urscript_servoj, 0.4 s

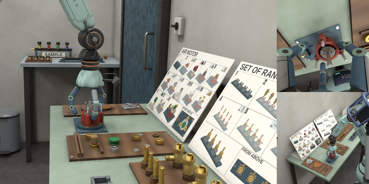R joints -7 18 127 -2 28 149, 363 43 45, 0 0 -100, -77 -64 1, 85, tips 0 -50 147, 44 26 147, -43 25 147. Torso joints 277. Base. Camera 225 -1052 364, 27 94 -22, 96 -26 4
servoj([-0.1138, 0.3145, 2.2080, -0.0393, 0.4882, 2.5976])
rq_move(103)
set_thumb([0.000, -0.050, 0.147])
set_index([0.044, 0.026, 0.147])
set_middle([-0.043, 0.025, 0.147])
set_torso([0.277])
set_base([0.000, 0.000, 0.0000])

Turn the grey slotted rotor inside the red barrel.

servoj([-0.0986, 0.3067, 2.2128, -0.0335, 0.4907, 2.5771])
rq_move(104)
set_thumb([0.000, -0.051, 0.146])
set_index([0.043, 0.025, 0.147])
